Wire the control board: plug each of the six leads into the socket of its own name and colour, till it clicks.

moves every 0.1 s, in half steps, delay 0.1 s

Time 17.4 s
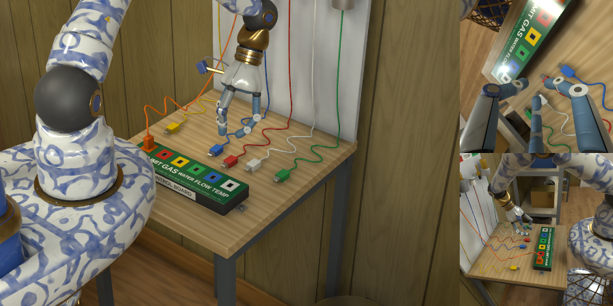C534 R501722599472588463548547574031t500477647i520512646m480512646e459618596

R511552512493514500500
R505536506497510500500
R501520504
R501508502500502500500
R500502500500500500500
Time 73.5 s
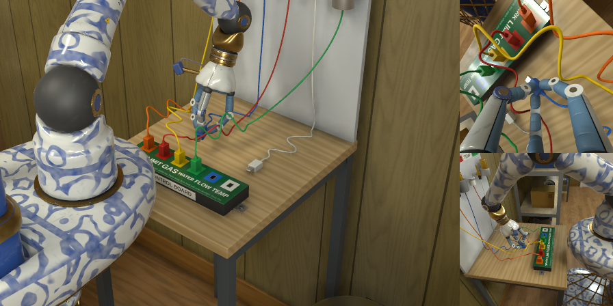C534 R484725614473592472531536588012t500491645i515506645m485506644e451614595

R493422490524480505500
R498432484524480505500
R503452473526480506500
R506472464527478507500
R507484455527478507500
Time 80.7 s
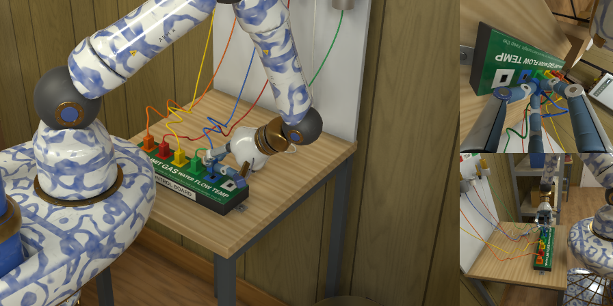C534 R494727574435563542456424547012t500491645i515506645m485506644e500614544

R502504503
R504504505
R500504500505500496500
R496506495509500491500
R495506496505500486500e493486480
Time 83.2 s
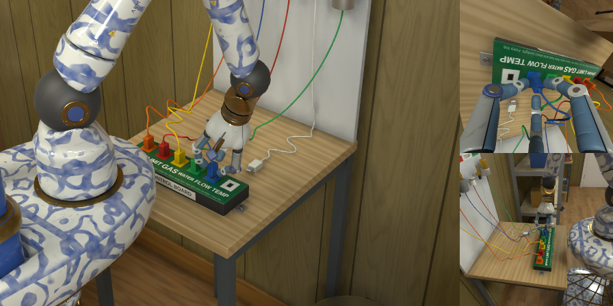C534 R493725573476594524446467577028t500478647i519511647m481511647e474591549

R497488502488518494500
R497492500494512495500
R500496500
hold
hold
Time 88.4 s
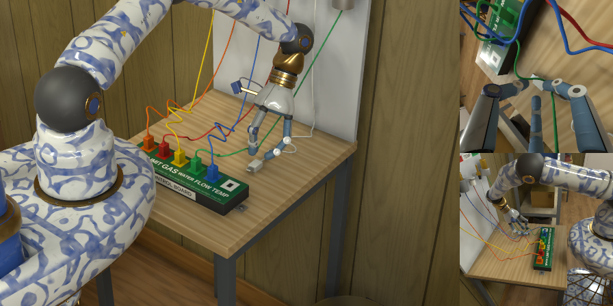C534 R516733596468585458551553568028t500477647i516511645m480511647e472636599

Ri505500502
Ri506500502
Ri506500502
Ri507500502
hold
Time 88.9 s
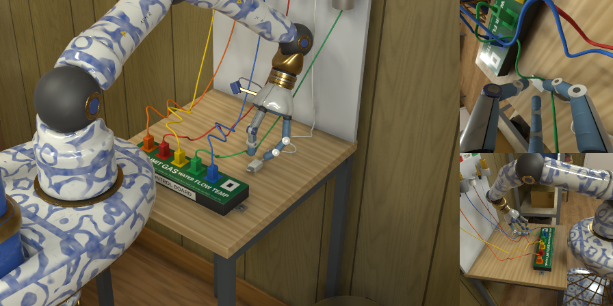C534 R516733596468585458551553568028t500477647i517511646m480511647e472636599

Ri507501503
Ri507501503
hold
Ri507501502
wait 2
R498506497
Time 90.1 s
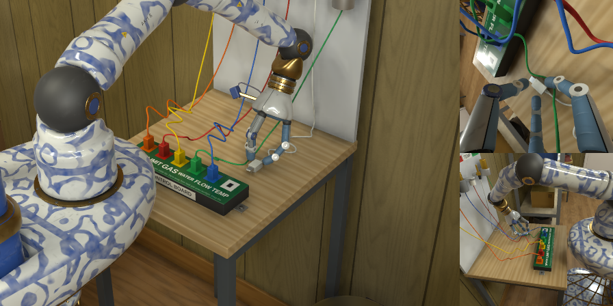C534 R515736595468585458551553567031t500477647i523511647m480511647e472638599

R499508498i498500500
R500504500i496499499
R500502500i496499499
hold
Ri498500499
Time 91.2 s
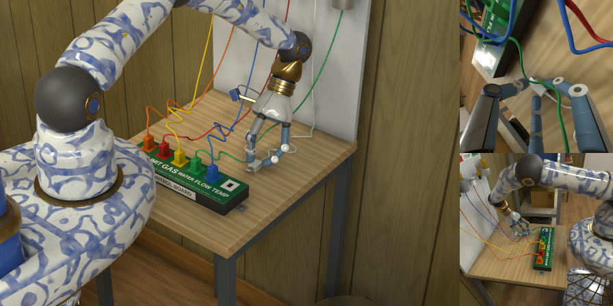C534 R515735595468584457551554567030t500477647i520511646m480511647e472637599

R508448494e491470491
R515452487500500500500
R521464475
R524482465
R525504462
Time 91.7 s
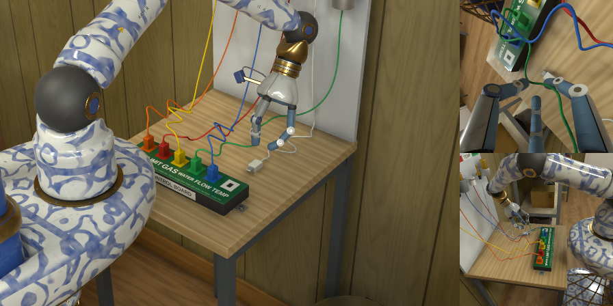C534 R519724591468585457551553568030t500477647i520512646m480511647e472630596

R521522465
R514536475
R505542489
R496536508
R486526522
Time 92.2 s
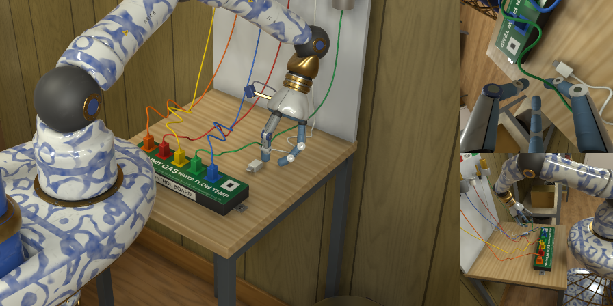C534 R523731585467584457551554567030t500477647i520512646m480511647e476634595

R479514532
R476506535
R478502531e482504513
R482500526e482506513
R486500518
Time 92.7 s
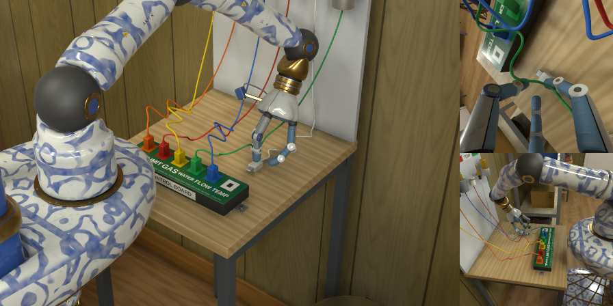C534 R517734593468584457551554567030t500477647i520512646m480511647e472637599

R491500511
hold
hold
hold
R498494501
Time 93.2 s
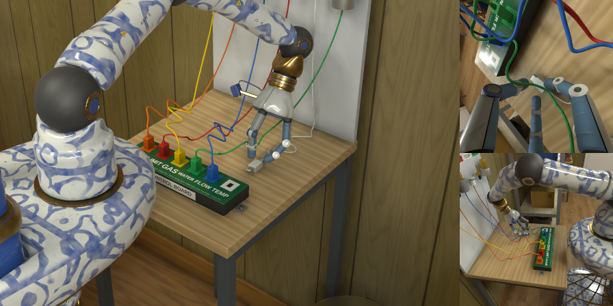C534 R516735596468584457551554567030t500477647i520512646m480511647e472637599

R495486504
R494472505
R495462506
R496452505
R500450503
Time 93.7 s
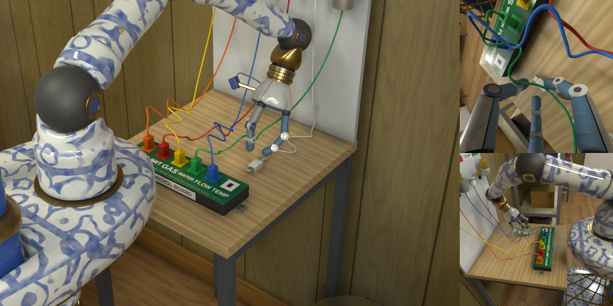C534 R515728597468585457551553568030t500477647i520512646m480511647e469632598

R501458502
R500472500
R500486500
hold
hold
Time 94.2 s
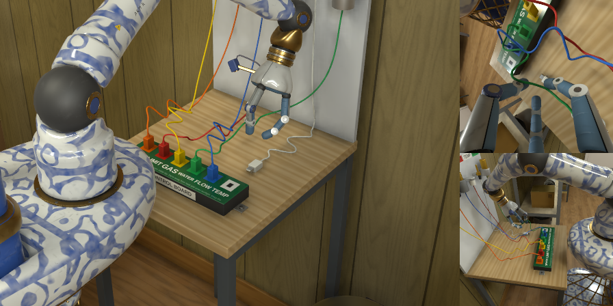C534 R515720597468585457551553568030t500477647i520512646m480511647e468628597

hold
R500500500500496500500
R501500502500490500500
R501498504500482500500
R501498504500476500500
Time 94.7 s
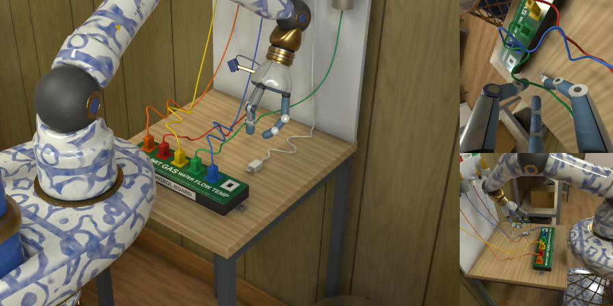C534 R515720597471584455546554571030t500477647i520512646m480511647e467628598

R499498506500472500500
R499498506500468500500
R500498507500468500500
R500498507500474500500e476496508
R501498504500480500500
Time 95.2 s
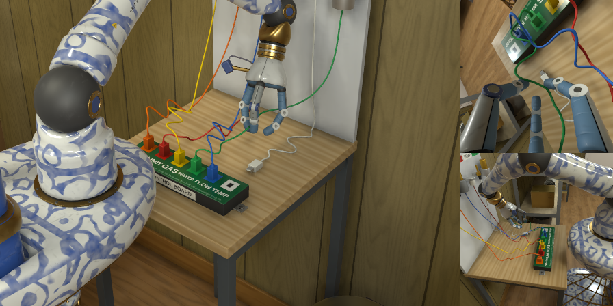C534 R515719599484585449525553581030t500477647i520512646m480511647e462626599

R498498501500486500500
hold
hold
hold
Rt500494500i505503500m496503500
Rt500489500i510505500m491506500
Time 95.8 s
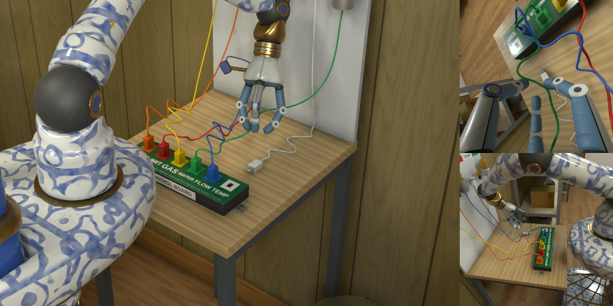C534 R515719599487585448520553582031t500476647i520512646m479512647e461626599

Rt500488500i511506500m490506500
hold
Rm496502500
Ri501501500
hold
R498498501
hold
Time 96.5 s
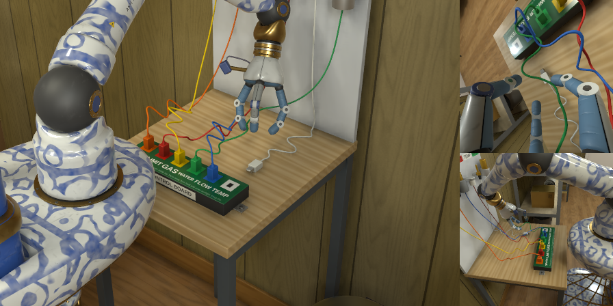C534 R515719599487585448520553582055t500464647i531518646m469518647e461626599

R497498500
R496496498502500499500
R496490498
R496478498506500498500
R496468498509500499500
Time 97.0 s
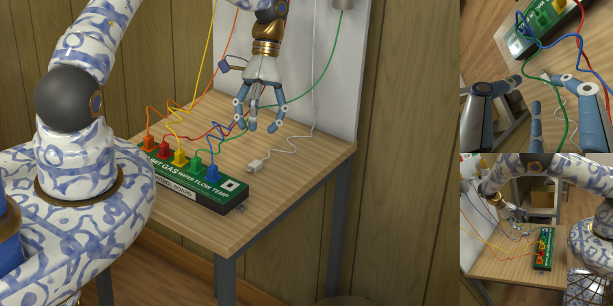C534 R514718599487585449521553582055t500464647i531518646m469518647e460624599

R498460497510500497500
R498458497510500497500
R498466497510500497500
R498474497
R499484498504500499500
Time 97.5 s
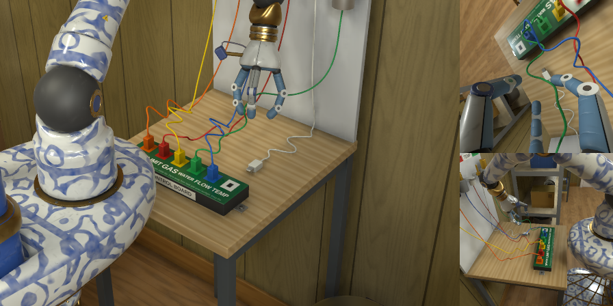C534 R514708598489590458522543587055t500464647i531518646m469518647e456613593

hold
R500498500500500500500
R500500500
hold
hold
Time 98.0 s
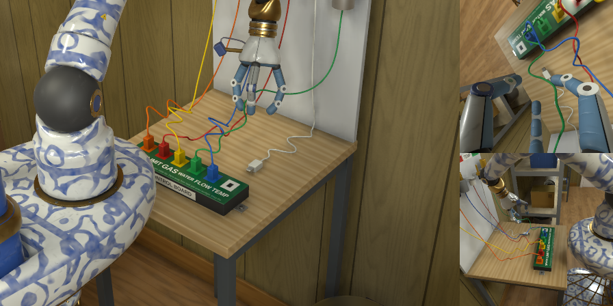C534 R513707598490590459522543588055t500464647i531518646m469518647e456612592

hold
R500500500504500502500
R500500500509500506500
R502502499518500512500
R502502499525500514500
R500504497528500519500
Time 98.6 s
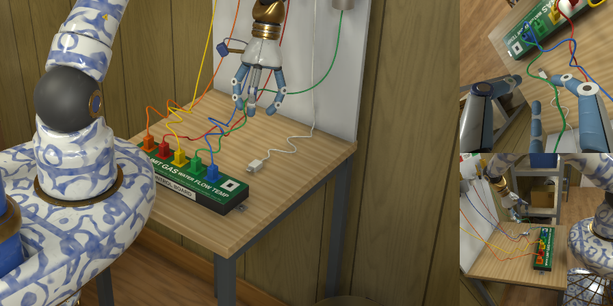C534 R513708598484593467519535592055t500464647i531518646m469518647e458610590

R500504497531500519500e534486468
R502504499531502519500
R499504498531502519500
R500504500531500519500
R500504500529500516500
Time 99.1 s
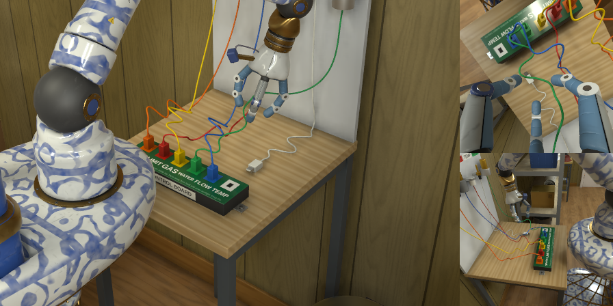C534 R513709599467594494516511598055t500464647i531518646m469518647e467606581

R498504501521500512500
R498502501513500508500
R498500501506500505500
R500500500
hold
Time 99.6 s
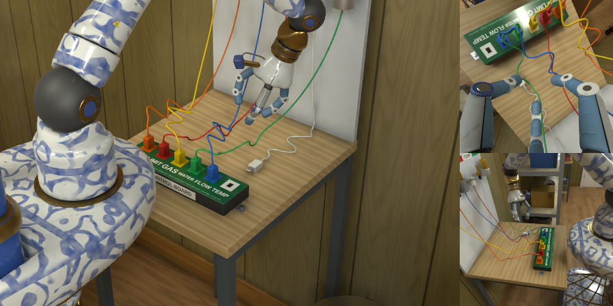C534 R512710600459591507515499599055t500464647i531518646m469518647e474606576

hold
hold
hold
hold
hold
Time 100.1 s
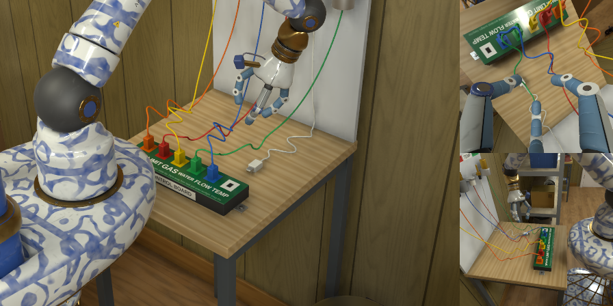C534 R512710600459591507515499599055t500464647i531518646m469518647e474606576

hold
hold
hold
hold
hold
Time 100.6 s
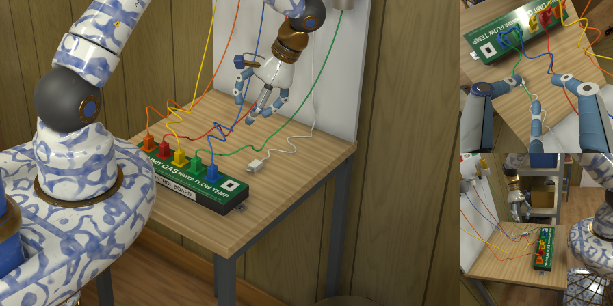C534 R512710600459591507515499599055t500464647i531518646m469518647e474606576

hold
hold
hold
hold
hold
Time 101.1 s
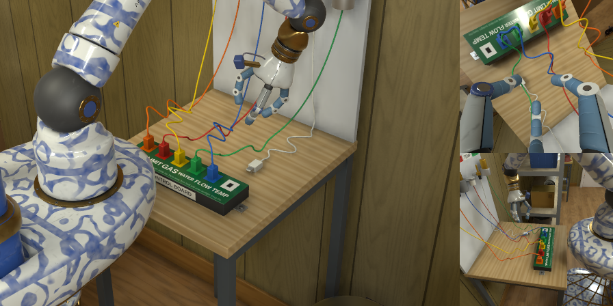C534 R512710600459591507515499599055t500464647i531518646m469518647e474606576

hold
R500500500496504498500t500504500i497498500m503498500
R498502501490506497500t500509500i493495500m508495500
R497506502482508496500t500512500i490494500m511494500
R495508504476512495500t500512500i490494500m511494500
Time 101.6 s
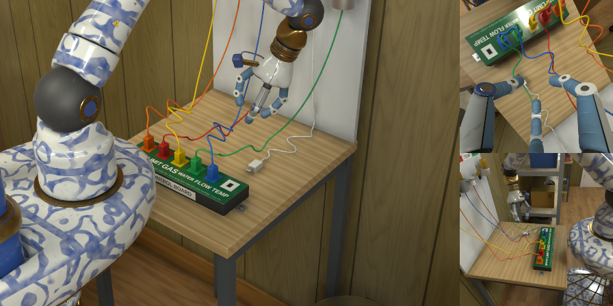C534 R512710600461592504518504598044t500470647i527515647m474515647e473606577

R494510505471516494500t500511500i490494500m510494500
R495510504468516493500t500504499i495498499m505497498
R495512506467516492500t500512495i485491493m516491492
R494512505467516492500t500502500i497498500m502499500
R494512505470516492500t500506498i493496497m507496497
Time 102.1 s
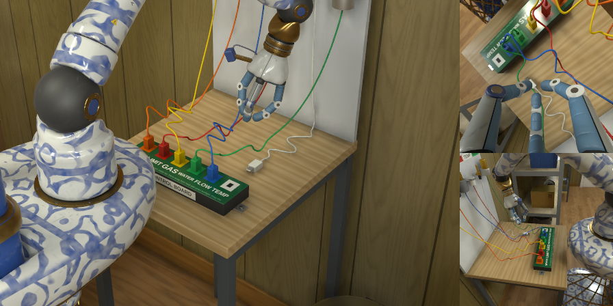C534 R511713600466592481534531589008t500487644i511506643m491505643e467613588

R495512506470516492500t500513494i485491491m515491491
R496518505470516492500t500501500i499500500m500500501
R495524506471514494500t500493504i507504505m492505505
R496534505476512495500e496552535
R496544505482508496500t500496502
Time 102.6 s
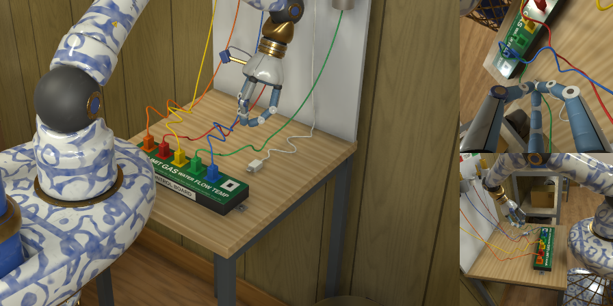C534 R510719601468587462548550572013t500485646i512507646m488507646e465624597

R496554505489506498500
R497558502494504499500
R502554499
R505542494
R512526489
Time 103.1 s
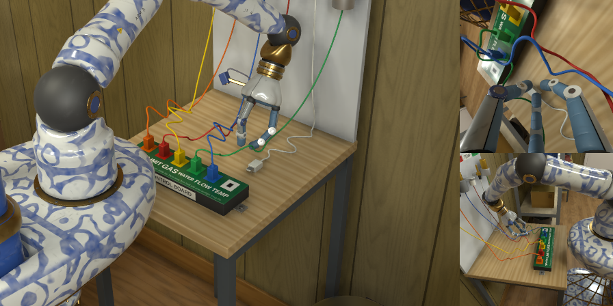C534 R510732602468584457551554567016t500484647i514508647m486508647e467634600

R517514483
R522506479
R521502478
R517500483
R512498489
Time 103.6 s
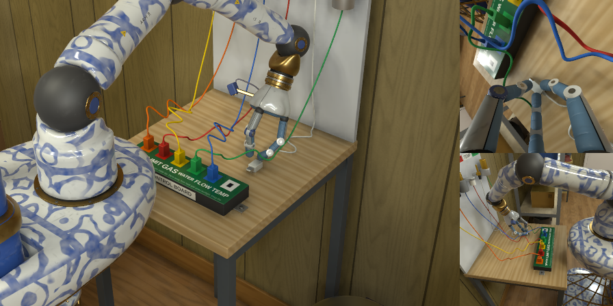C534 R515735597468585458551553568016t500484647i514508647m486508647e472637599

R505500494
hold
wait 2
Rt500495500i504503500m496502500
Rt500493500i506504500m494503500
hold
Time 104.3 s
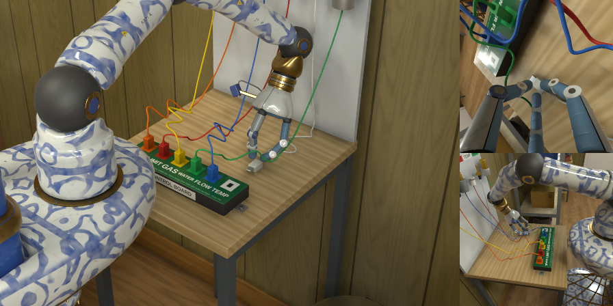C534 R515735596468585458551553568018t500483647i515508647m486508647e472637599

hold
hold
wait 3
R500500497
R500500497499500498500
R499504498
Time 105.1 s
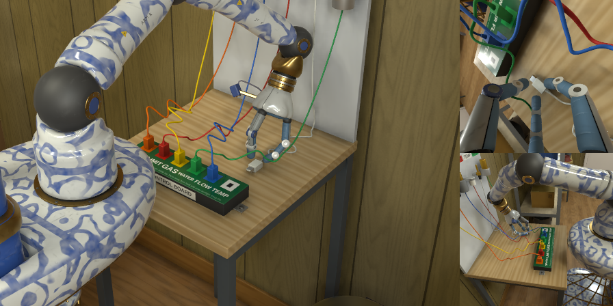C534 R515735595468585458551553568030t500477647i520511647m480511647e472636599

R499508498
R500512497
R502514499
R500514500
R498510501
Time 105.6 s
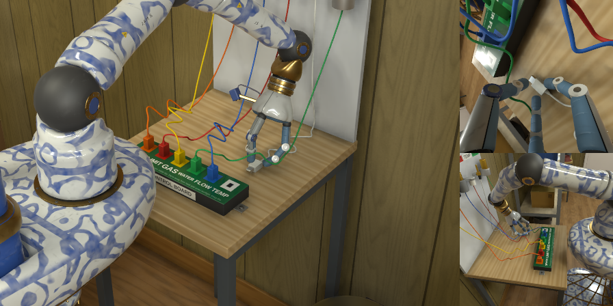C534 R515737595468585457551553568030t500477647i520511647m480511647e472638599

hold
hold
Rm500501500
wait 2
Rt500511500i491495499m510494498
Ri485491492m515491492
Ri485491492m515491492
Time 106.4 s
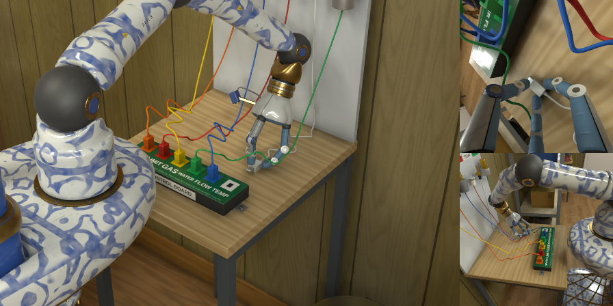C534 R515738595468585457551553568018t500485647i516508646m484508646e472639599

Ri484493491m516493491
Rt500503499i482496491m517496491
Rt500505498i481498491m518497491
Rt500506497
Rt500506497
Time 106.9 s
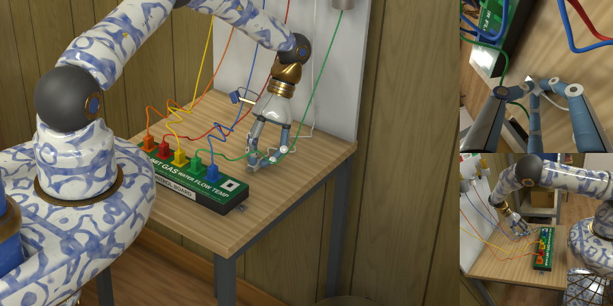C534 R515738595468585457551553568013t500488647i515506645m485505644e472639599

Ri482497491
hold
hold
R498494501503498500500
R494484502507494503500e490484500
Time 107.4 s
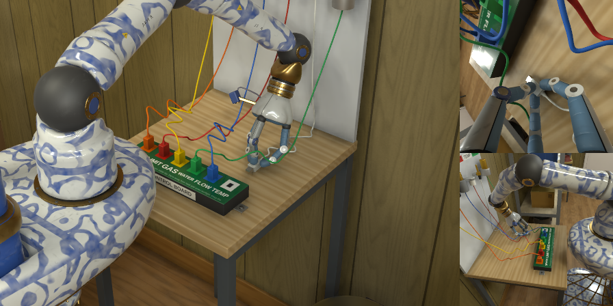C534 R515738595468585457551553568012t500490645i515506645m485505644e472639599

R489470508512490503500
R482458513517488503500
R481444514521484502500
R483432510524480505500
R489424505526478506500
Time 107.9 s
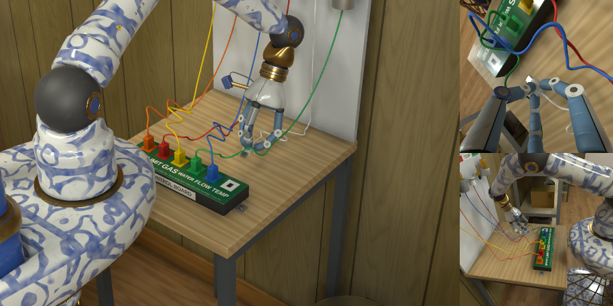C534 R511726598471590468539541582012t500490645i515506645m485505644e467623595

R495422496526480506500
R498436487526480506500
R502452479527478507500e499446454
R505470469527476507500
R509482464529476506500
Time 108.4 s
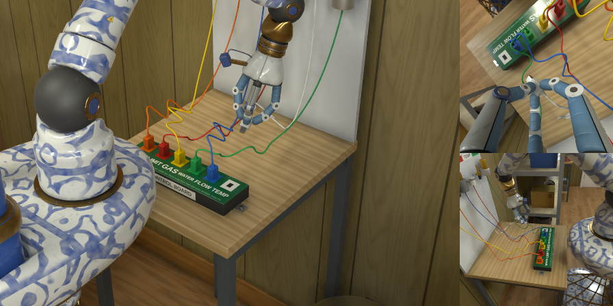C534 R511711595471595487519520596012t500490645i515506645m485505644e466606582

R510488459529478506500
R510490459529478506500
R508492460529476506500
R508496460529476506500
R502500459529478506500
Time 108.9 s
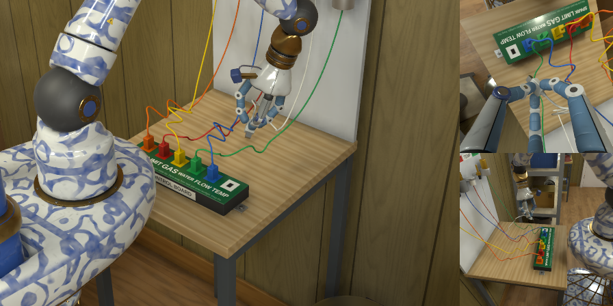C534 R513709585466594506497493600012t500490645i515506645m485505644e472599569

R497504458529478506500
R492506459529476506500
R488510459529476506500
R488512459529478506500
R488514459529478506500
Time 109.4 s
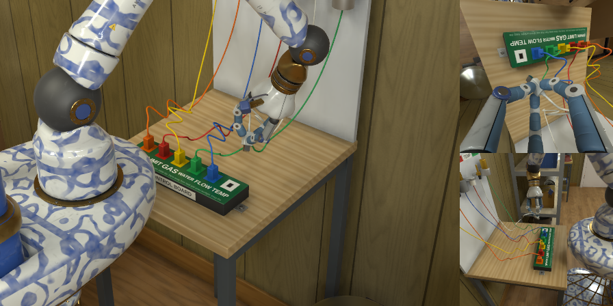C534 R510711574458588523478465591012t500490645i515506645m485505644e480598557

R488514459529476506500
R487514462530476503500
R488518469531478505500e536522474
R488524477529478506500
R489530488529476506500
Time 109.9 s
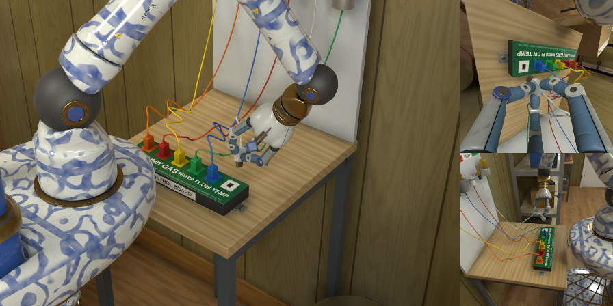C534 R507715566449578535464443574012t500490645i515506645m485505644e487602550

R488532497528478504500
R487534502525480504500
R489530505522482504500
R494524505517486503500
R495516504511492502500
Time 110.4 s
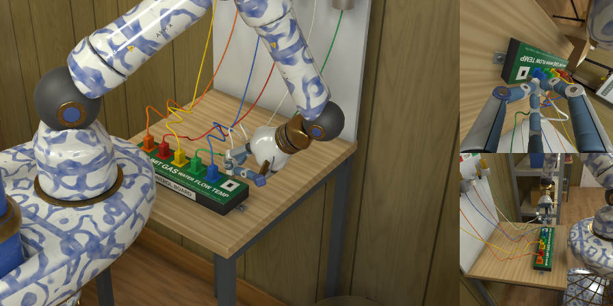C534 R503724566437566541454426549012t500490645i515506645m485505644e499614546

hold
R498502501
hold
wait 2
R498504501502500499500
R498510501504500499500
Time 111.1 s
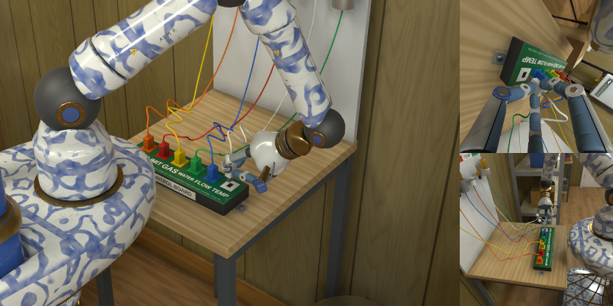C534 R503725566437565542454425547012t500490645i515506645m485505644e500615545

R499512498504500499500
R500510497504500499500
R500510500e508508484
R501508502e507506483
R502506503e505504489
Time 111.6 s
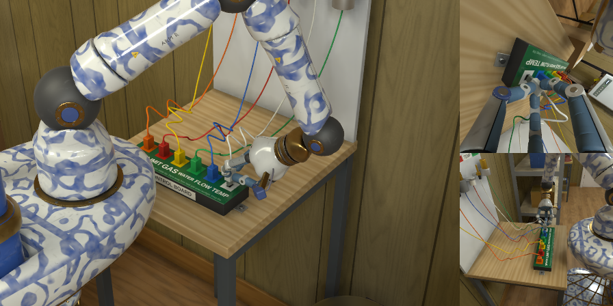C534 R503728566437564544453423544012t500490645i515506645m485505644e502617542

R504502505
R501504502505500496500
R498506497509500491500e501496474
R496506495505500486500e494484467
R495504496499500481500e486474471
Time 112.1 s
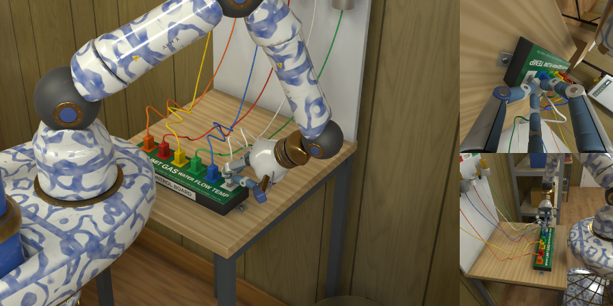C534 R503729566439565546450424541012t500492645i515507645m485505644e502616538

R496506498493500480500t500495502e483470480
R497508500490500483500t500491504e485476486
Rt500493503e490486493
R500504500495500496500t500499501
Rt500503499
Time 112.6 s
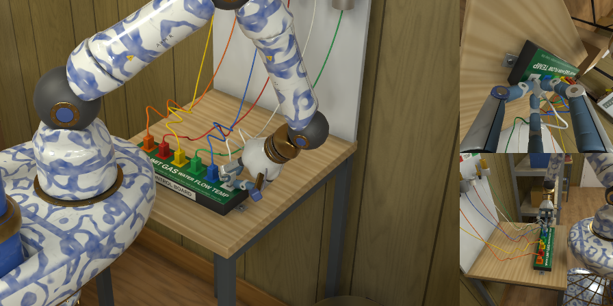C534 R503730566448574543441432544016t500485648i515508645m485505644e499611534

hold
hold
hold
hold
hold
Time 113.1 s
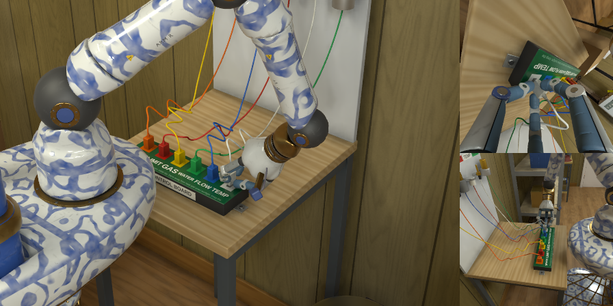C534 R503730566448575542441433545014t500488647i515507645m485505644e499611535

hold
hold
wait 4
R500500500498500497500i486496493m514496493
R498500501494500492500i494499498m506499498e490486493
R498500501489500485500i500501500m500501500e481476491
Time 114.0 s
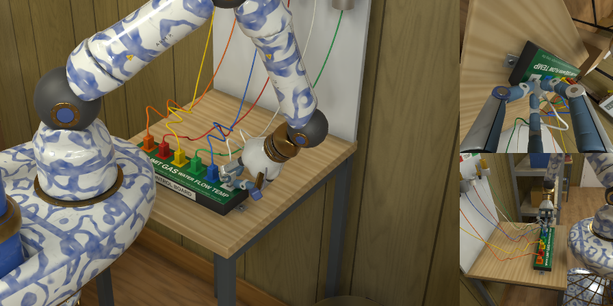C534 R503730566449576541440435546014t500488647i515507645m484504644e498609534

R498498501486502481500t500498500i501501500m499501500
R497496502483506480500t500497500i501501500m499501500
R497492502482510481500t500496500i502501500m499501500
R496486501479516485500t500494500i504503500m496503500
R494482502481522487500t500493500i505504501m496505501
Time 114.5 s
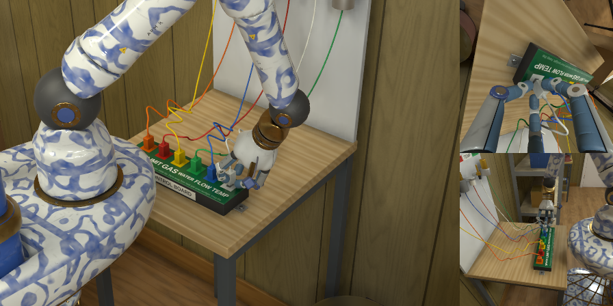C534 R503729566465588532433453558020t500484647i518509645m482506645e489600538

R492480503482526488500i503503501m496505501
R495480504481528491500i501501501m499504501
R495482504483528493500i498500501m501501501
R495484504484526492500i498499501m503500501
R496488501488520494500
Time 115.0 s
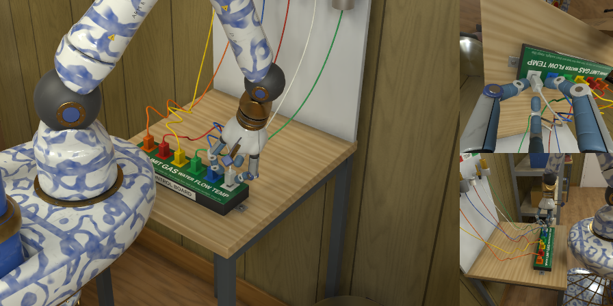C534 R502725567480595523447470579030t500478647i520512646m479511646e477592543

R497492502492512496500
hold
R500498500
hold
hold
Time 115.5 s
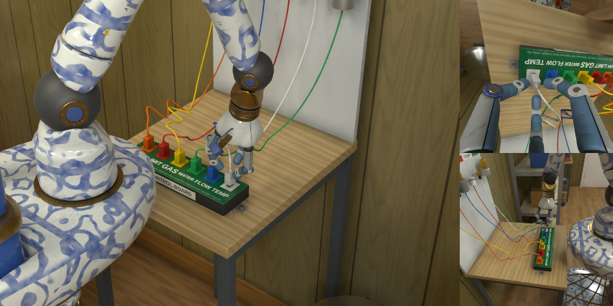C534 R501723567485597520453475585028t500478647i519511647m481511646e474590545

R498500501497504500500t500504500i497498500m502499500
R498500501493510497500t500506500i495497500m504498500
R497500502491518494500t500506500i495497500m504498500
R495500504487524492500t500506500i495497500m504497500
R495498504483528490500t500506500i495497500m504497500
